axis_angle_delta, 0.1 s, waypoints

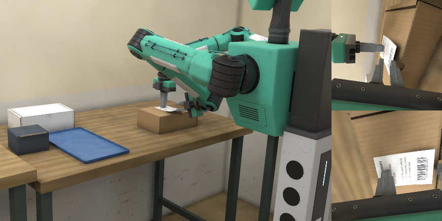R 623 11 96, 1 1 -100, -100 0 -1, 0. L 516 12 109, 94 -1 -34, -34 1 -94, 14. Base. Camera -781 1307 571, 71 -66 -25, -67 -74 5

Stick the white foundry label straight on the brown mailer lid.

right position: 0.0 0.0 0.0; rotation: 0.99 0.12 0.08 0.1
left position: -3.1 -0.4 1.3; rotation: 0.18 0.87 0.46 0.1; gripper: 4.0
base: 0.1 0.0 0.0
